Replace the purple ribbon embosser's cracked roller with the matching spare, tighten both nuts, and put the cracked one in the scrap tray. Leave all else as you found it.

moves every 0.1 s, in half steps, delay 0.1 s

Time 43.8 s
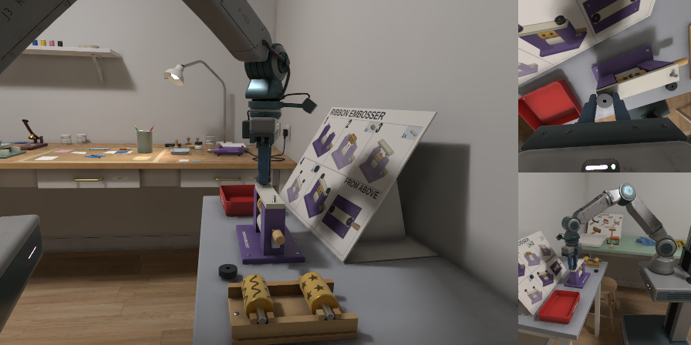C511 R504541429501600501487501401029e455448364

hold
R497498500499500501511
R499498499499508501500
R499498499499548501500
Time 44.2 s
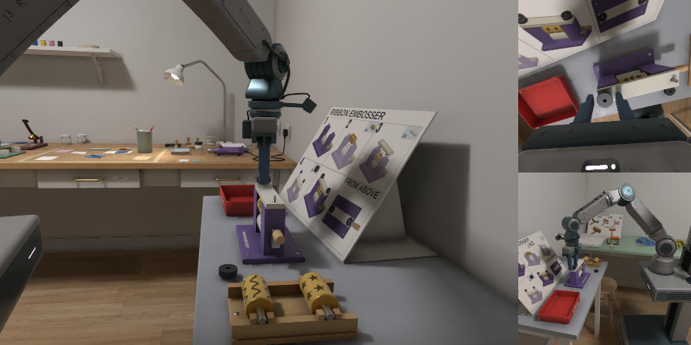C511 R504541429501600501495501400039e455448363

R501500499500590500500
R500500500500610500500
R500500500500614500500
R500500500500614500500
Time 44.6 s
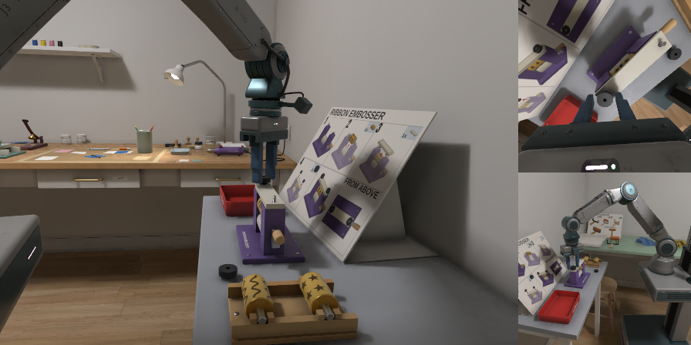C511 R504541429500600500437500422040e452446367

R500500500499616499500
R499500499499616499500
R499500499500614500500
R500498500501614499500
